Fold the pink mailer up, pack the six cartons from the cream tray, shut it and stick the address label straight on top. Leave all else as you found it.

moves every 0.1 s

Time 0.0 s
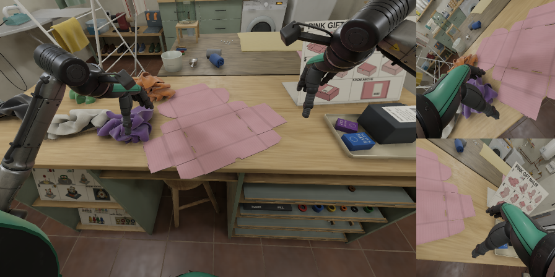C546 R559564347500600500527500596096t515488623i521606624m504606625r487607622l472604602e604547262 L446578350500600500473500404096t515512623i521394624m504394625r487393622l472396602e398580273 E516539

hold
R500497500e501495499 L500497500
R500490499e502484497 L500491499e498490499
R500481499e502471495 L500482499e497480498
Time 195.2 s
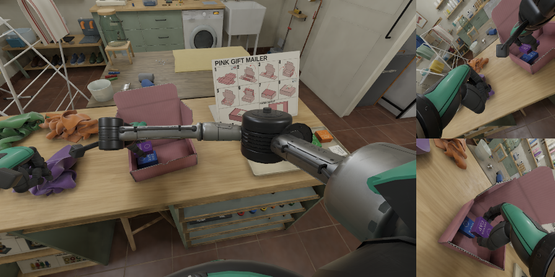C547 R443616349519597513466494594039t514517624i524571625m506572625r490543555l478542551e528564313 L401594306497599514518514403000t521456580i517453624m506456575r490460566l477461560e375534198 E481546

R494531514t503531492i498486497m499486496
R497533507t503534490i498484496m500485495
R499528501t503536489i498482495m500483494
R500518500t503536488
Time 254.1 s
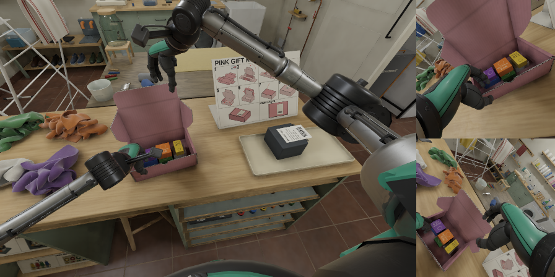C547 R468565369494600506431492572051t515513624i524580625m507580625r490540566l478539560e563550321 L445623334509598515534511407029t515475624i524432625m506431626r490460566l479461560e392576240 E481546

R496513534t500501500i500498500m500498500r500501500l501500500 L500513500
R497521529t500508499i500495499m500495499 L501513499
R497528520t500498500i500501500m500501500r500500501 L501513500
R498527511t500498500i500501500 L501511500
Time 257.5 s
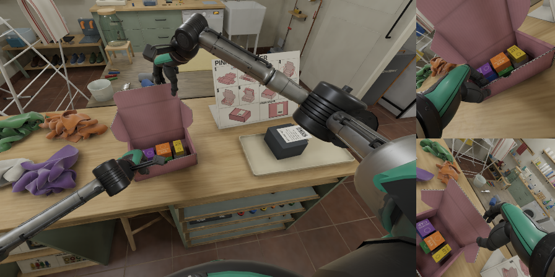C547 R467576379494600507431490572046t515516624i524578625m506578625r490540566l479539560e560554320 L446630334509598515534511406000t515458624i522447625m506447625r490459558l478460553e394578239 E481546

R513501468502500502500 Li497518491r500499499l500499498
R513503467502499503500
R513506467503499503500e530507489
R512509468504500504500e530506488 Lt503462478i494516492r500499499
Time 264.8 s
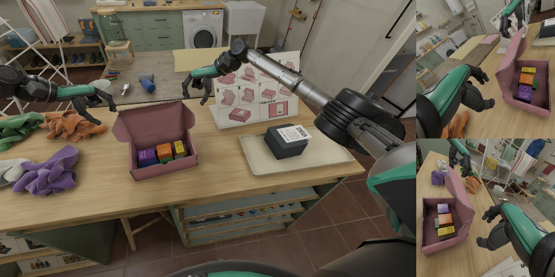C547 R487592385474595484410483541047t515516624i524578625m506578625r490540566l479539560e570556317 L416593363530595502452517414047t515484624i523422625m506422626r490459566l479461559e392556259 E481546

R475519488501500500500 L525519505501501500500
R477517489e495506499 L523517505
R482513485502501501500 L521512499502500501500
R489506482502501501500 L519507492502500501500
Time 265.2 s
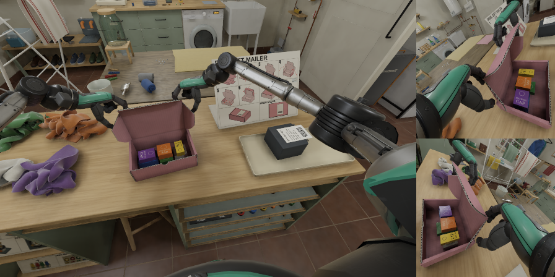C547 R479598380474596486411482541047t515516624i524578625m506578625r490540566l479539560e568559316 L425599363529596504452518414047t515484624i523422625m506422626r490459566l479461559e395559259 E481546

R493503480503500501500 L518503488503500501500e491503487
R492502480504500502500 L518502488504500501500
R493504481506500502500 L517503488506500502500
R496505482507500502500 L514505488508500502500
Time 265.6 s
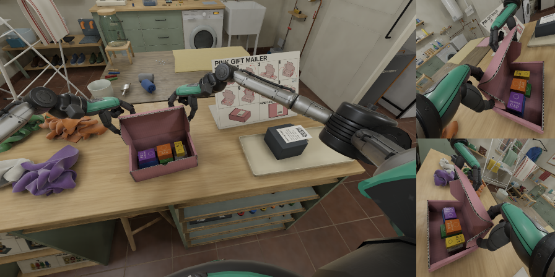C547 R476600373472596492411477540049t514514624i524578625m506578625r490540566l479539560e574561314 L431601359527596510451522416048t514486624i523422625m506422626r490459566l479461559e391561254 E481546

R498504488505500502500 L508505491t501498500
Rt501503500 L503502496t502497500
R500500499t502503500
R500500500 Lt502497500
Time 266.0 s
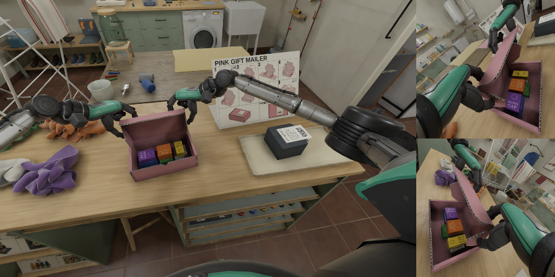C547 R476600371471596496412475539049t514514624i524578625m506578625r490540566l479539560e577562313 L432601358526596513451525417048t514486624i523422625m506422626r490459566l479461559e389562251 E481546

Rt502504500 L501500500t502497500i501500500
Ri500499500 Lt502496500
hold
hold
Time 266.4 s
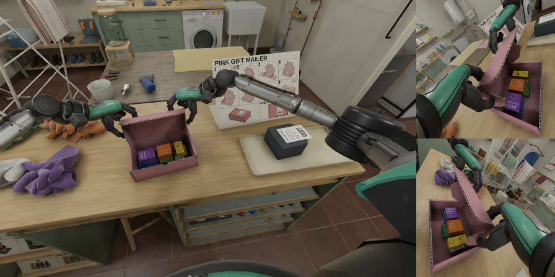C547 R476600371471596495412475539048t515515624i524578625m506578625r490540566l479539560e577562313 L432601358526596513451525417047t515485625i524422625m506422626r490459566l479461559e389562251 E481546

hold
Rt502504500
R500501498502500500500 L501501497502500500500
R502505491506499502500 L503505491506500502500i499500500
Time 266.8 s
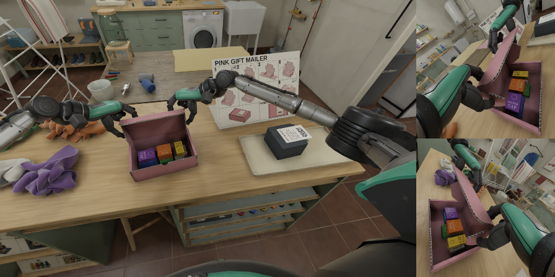C547 R476601371471596497412474539047t515516624i524578625m506578625r490540566l479539560e577562312 L433602357526595515451526417047t515484625i524422625m506422626r490459566l479461559e389563250 E481546

R505510484509499503500 L505509484509499503500t502497499
R506514480512500504500 L507513480511499504500i500501500
R506516481512500504500 L506515481512500504500
R505518482513500504500 L506517483513500504500
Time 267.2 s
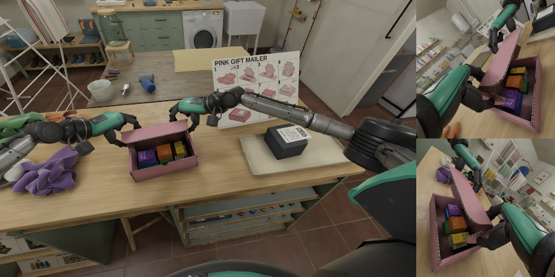C547 R478606365466593512413464533046t515517624i524578625m506578625r490540566l479539560e585564307 L434607351521593529450536421046t515483624i524422625m506422626r490459566l479461559e385565241 E481546

R505519484513500504500 L505519485513500503500t501498500
R504520486513500504500 L505520486513500504500
R505519489511499504500t501502500i500498499 L502518488512500504500
R508512495507499503500 L496512491t501498501i500502501
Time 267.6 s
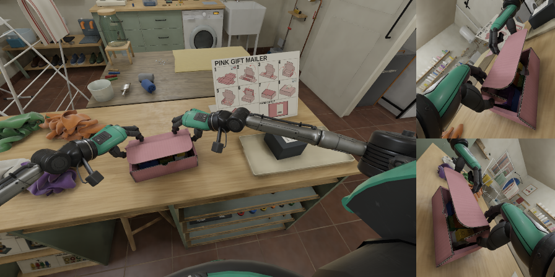C547 R479612361461588527415454526047t515517624i524579625m506578625r490540566l479539560e591567302 L435613346516588545447546429046t515483624i524421625m506422626r490459566l479461559e384568232 E481546

R511505501t501501500 L490505495
Ri500497500 Lt501499501i500504500
Rt500499500
Rt499499500i500498501 Lt499502500
Rt499498500 L499500499
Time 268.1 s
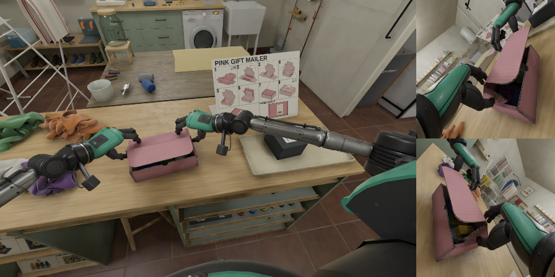C547 R482613361460587528415453526046t516517624i524578625m506578625r490540566l479539560e593567300 L433614346516588545447546429045t516482625i524422626m506422626r490459566l479461559e383568230 E481546

Li499504499
L497490492499499500500t500506499i499498499m500495499
L494476481497496500500t500508500i499493500m500492500
L496469474493493500500t500507500i500491500
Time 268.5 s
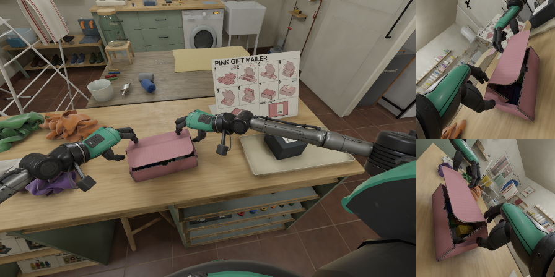C547 R482613361460587527415453526047t515516624i524577626m506578625r490540566l479539560e593566300 L432610342515588544449545427054t515488624i523420625m506418625r490459566l479461559e381565227 E481546

R501500499 L501472473489489500500i501494500
L508479479488486500500i501498500
L513483487487485501500
Ri500498499 L519488495487485501500
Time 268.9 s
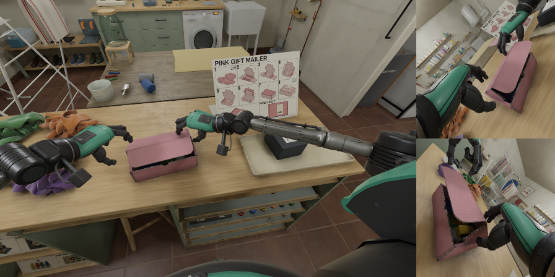C547 R482613361460587528415453526047t515516624i524578626m506578625r490540566l479539560e593566301 L434601333508594532463533413062t515492625i524414625m506415626r490459566l479461559e380564223 E481546

L523491500487485501500
L527495505488485500500e517515537
R500500500 L531497509488485500500
L533501514488486501500
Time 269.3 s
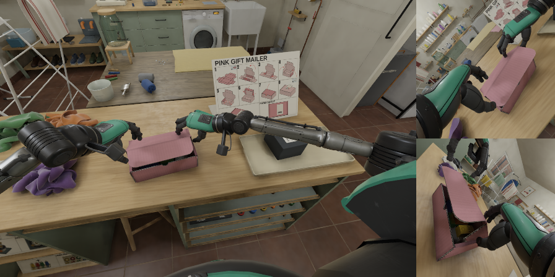C547 R482613361460587528415453526047t515516624i524578625m506578625r490540566l479539560e593566300 L444599334503599517482517403062t515492625i524414626m506415626r490459566l479461559e386570236 E481546

L536504516487486501500
Ri500498500 L537507519487486501500
L538509520488486500500
L527511516491489500500
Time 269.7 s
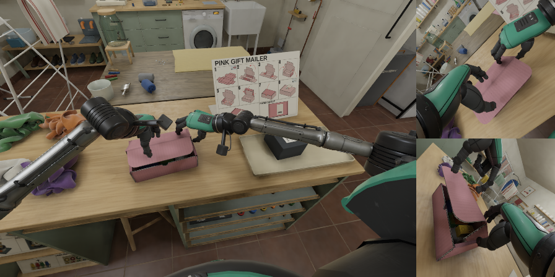C547 R482613361460587528415453526047t515516624i524578625m506578625r490540566l479539560e593566300 L458602341501600499502499400062t515492625i524414626m506415626r490459566l479461559e401574256 E481546

L512514509
L501512503
hold
hold
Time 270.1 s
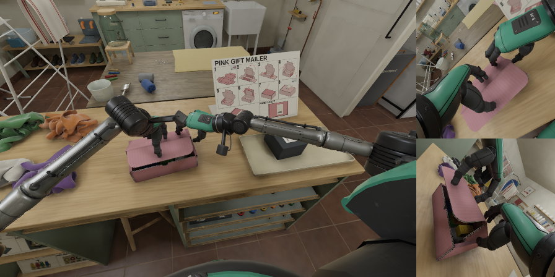C547 R482613361460587528415453526047t515516624i524577625m506578625r490540566l479539560e593566300 L461606343501600495507495400062t515492625i524414626m506415626r490459566l479461559e406576259 E481546

hold
hold
hold
hold
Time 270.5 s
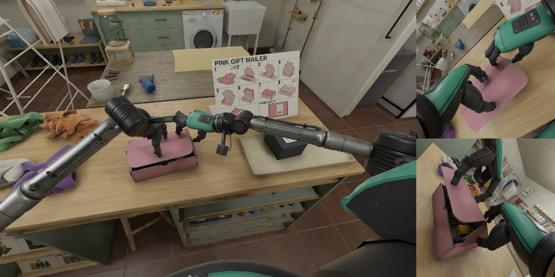C547 R482613361460587528415453526047t515516624i524577625m506578625r490540566l479539560e593566300 L461606343501600496506496400062t515492625i524414626m506415626r490459566l479461559e406576259 E481546

Ri500498501 L499499499
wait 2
Ri501499500
hold
Ri501499499
R500499504499500499500t500497500i500502499m500503500e498496504 L501499500
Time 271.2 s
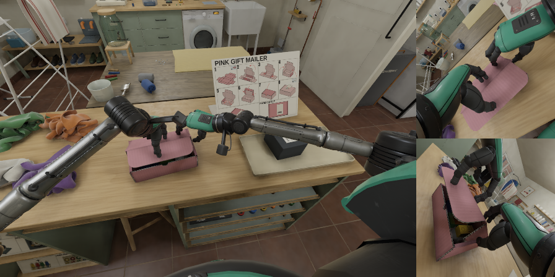C547 R482613361460587528415453526047t515516624i524577626m506578625r490540566l479539560e593566300 L461606343501600496506496400062t515492625i524414626m506415626r490459566l479461559e406576259 E481546

R499493516497501498500t500491500i500509499m500509500e492493511 L502499500
R497489529494501497500t500488500i500515500m500512500 L504499501499500500500
R494493535489500495500t500490500i500512500 L506500502
R492500535486500493500i500505500 L507500503
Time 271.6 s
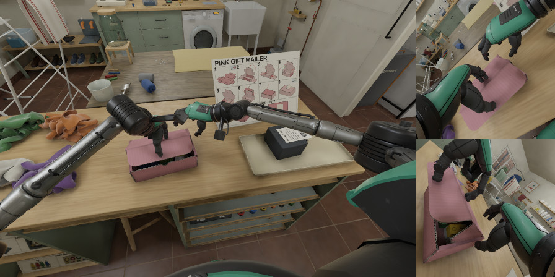C547 R481611370464591520414459530070t515505625i524591625m506589625r490540566l479539560e587564306 L462605343501600495506495400062t515492625i524414625m506415626r490459566l479461559e407575260 E481546

R491506530484500493500 L507500503499500500500
R491510524484501493500 L507500502i500501500
R491515518485501493500 L507499502
R491519513485501492500 L507499502
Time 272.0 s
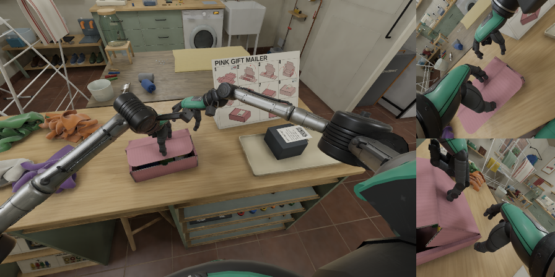C547 R478615379473596499411475538073t515503624i524591625m506590625r490540566l479539560e571565313 L465605344501600494506494400062t515492625i524414625m506415626r490459566l479461559e409575262 E481546

R492525508485501492500 L507500502
R493526503487501493500 L508500502
R497522498492501496500 L511500503
R501516495 L514500504
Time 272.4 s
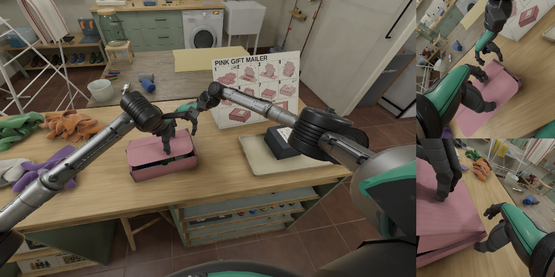C547 R476624380481596482410490542073t515503624i524591625m506590625r490540566l479539560e557565316 L468605345501600494507494400062t515492625i524414625m506415626r490459566l479461559e412575264 E481546

R504514493 L516500504e510496509
R503511493 L514500503
R501507496 L508500502
hold
